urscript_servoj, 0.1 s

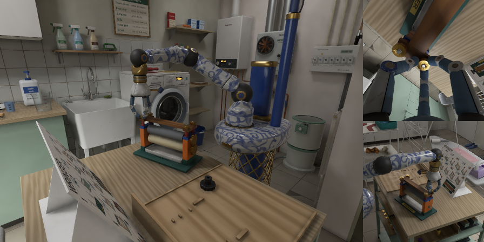R joints 65 56 76 78 -53 86 -11, 536 -232 196, -1 0 -100, 95 31 -1, 19, tips 0 -18 146, 16 8 146, -13 10 146. Torso joints 569. Base. Camera 1005 517 444, -66 -69 -30, -72 69 1
servoj([1.1348, 0.9692, 1.3200, 1.3614, -0.9332, 1.4936, -0.1889])
rq_move(222)
set_thumb([0.000, -0.018, 0.146])
set_index([0.016, 0.008, 0.146])
set_middle([-0.013, 0.010, 0.146])
set_torso([0.569])
set_base([0.000, 0.000, 0.0000])

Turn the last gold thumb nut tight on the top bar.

servoj([1.1119, 0.9154, 1.2340, 1.3551, -0.8551, 1.4517, 0.2940])
rq_move(248)
set_thumb([0.000, -0.005, 0.140])
set_index([-0.001, 0.001, 0.137])
set_middle([0.001, -0.001, 0.137])
set_base([0.000, 0.000, 0.0001])
